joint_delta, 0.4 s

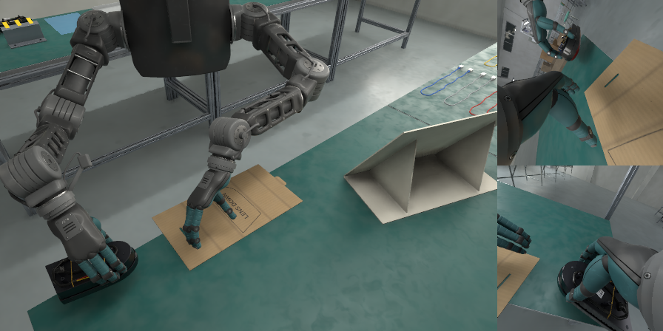R joints 63 20 -27 55 55 -75 -4, 740 -211 899, -10 26 -96, 94 34 0, 68, tips 15 1 125, 21 83 126, 4 86 126, -12 84 122. L joints 77 21 -80 78 58 -51 -7, 680 -1 861, 36 17 -92, -48 88 -3, 96, tips 15 12 123, 21 -106 124, 4 -106 125, -13 -107 122. Torso joints 231. Base. Camera 1188 -43 1492, -73 18 -66, 23 97 1

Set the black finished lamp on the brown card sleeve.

R500500499501499500501485t499530498i500484498m500490499r500495499 L500501500500500500500500t500500500i501500500 B500500570
